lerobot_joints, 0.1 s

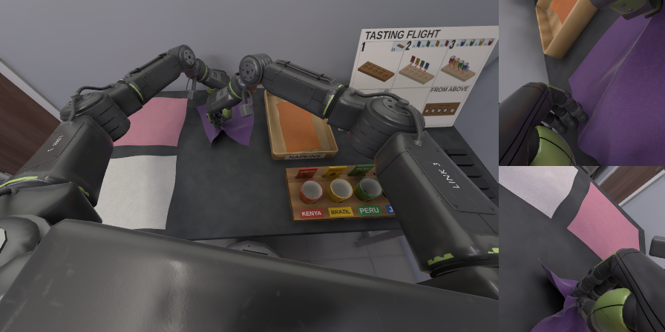R joints 78 -3 -86 59 97 -56 -43, 495 173 66, 9 1 -100, -12 99 0, 0, tips 14 55 118, 21 59 126, 3 57 125, -13 53 122, -28 54 109. L joints 69 31 -70 49 95 -52 -71, 670 226 18, 29 13 -95, -32 95 3, 50, tips 14 -14 124, 21 -79 125, 4 -79 125, -12 -79 122, -27 -81 109. Torso joints 436. Base. Head 10 60. Camera 90 14 538, 49 9 -87, 17 -98 0
{"right_j1.pos": 77.8, "right_j2.pos": -3.1, "right_j3.pos": -85.8, "right_j4.pos": 59.4, "right_j5.pos": 96.9, "right_j6.pos": -55.6, "right_j7.pos": -43.0, "right_grip.pos": 0, "right_thumb_x.pos": 13.7, "right_thumb_y.pos": 55.3, "right_thumb_z.pos": 118.2, "right_index_x.pos": 21.2, "right_index_y.pos": 58.5, "right_index_z.pos": 125.9, "right_middle_x.pos": 2.8, "right_middle_y.pos": 57.3, "right_middle_z.pos": 124.6, "right_ring_x.pos": -12.7, "right_ring_y.pos": 52.6, "right_ring_z.pos": 122.1, "right_little_x.pos": -27.8, "right_little_y.pos": 54.5, "right_little_z.pos": 109.2, "left_j1.pos": 68.8, "left_j2.pos": 30.8, "left_j3.pos": -70.5, "left_j4.pos": 49.3, "left_j5.pos": 95.1, "left_j6.pos": -52.1, "left_j7.pos": -71.2, "left_grip.pos": 52, "left_thumb_x.pos": 14.4, "left_thumb_y.pos": -14.2, "left_thumb_z.pos": 124.3, "left_index_x.pos": 21.4, "left_index_y.pos": -78.9, "left_index_z.pos": 125.1, "left_middle_x.pos": 4.0, "left_middle_y.pos": -78.6, "left_middle_z.pos": 125.1, "left_ring_x.pos": -12.5, "left_ring_y.pos": -79.4, "left_ring_z.pos": 121.7, "left_little_x.pos": -27.2, "left_little_y.pos": -80.8, "left_little_z.pos": 109.4, "t1.pos": 435.8, "forward.pos": 0.0, "left.pos": 0.0, "turn_left.pos": 0.0, "pan.pos": 10.0, "tilt.pos": 60.0}

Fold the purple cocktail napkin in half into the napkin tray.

{"right_j1.pos": 78.1, "right_j2.pos": -3.0, "right_j3.pos": -85.6, "right_j4.pos": 59.7, "right_j5.pos": 97.0, "right_j6.pos": -55.9, "right_j7.pos": -42.8, "right_grip.pos": 0, "right_thumb_x.pos": 20.1, "right_thumb_y.pos": 75.2, "right_thumb_z.pos": 105.4, "right_index_x.pos": 19.8, "right_index_y.pos": 35.8, "right_index_z.pos": 115.6, "right_middle_x.pos": 4.5, "right_middle_y.pos": 48.2, "right_middle_z.pos": 120.3, "right_ring_x.pos": -12.7, "right_ring_y.pos": 52.3, "right_ring_z.pos": 122.0, "right_little_x.pos": -27.7, "right_little_y.pos": 54.9, "right_little_z.pos": 109.2, "left_j1.pos": 68.8, "left_j2.pos": 30.6, "left_j3.pos": -70.6, "left_j4.pos": 49.2, "left_j5.pos": 95.0, "left_j6.pos": -52.1, "left_j7.pos": -71.2, "left_grip.pos": 53, "left_thumb_x.pos": 14.5, "left_thumb_y.pos": -14.3, "left_thumb_z.pos": 124.3, "left_index_x.pos": 21.9, "left_index_y.pos": -81.6, "left_index_z.pos": 125.4, "left_middle_x.pos": 4.0, "left_middle_y.pos": -78.7, "left_middle_z.pos": 125.1, "left_ring_x.pos": -12.4, "left_ring_y.pos": -79.5, "left_ring_z.pos": 121.7, "left_little_x.pos": -27.1, "left_little_y.pos": -81.0, "left_little_z.pos": 109.3, "t1.pos": 435.8, "forward.pos": 0.0, "left.pos": -0.1, "turn_left.pos": 0.0, "pan.pos": 9.9, "tilt.pos": 60.0}
